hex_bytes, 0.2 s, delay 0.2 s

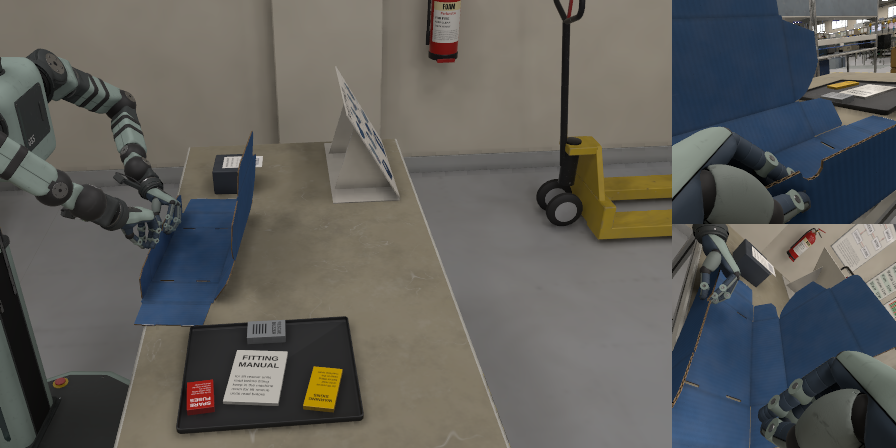R -418 796 1299, 9 99 14, 53 -16 83, 0, tips 12 36 103, 19 41 105, 4 41 105, -10 42 102. L -443 913 1556, 0 68 -73, -96 21 20, 0, tips 14 -35 103, 18 -45 106, 3 -42 104, -10 -40 101. Base. Camera 975, -1 50 86, 100 1 0

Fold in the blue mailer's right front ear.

800800800800800800FFF8008008008008008008008008008008008007F58108018127FA82CFFF800800800800800800800800800800800800800800800
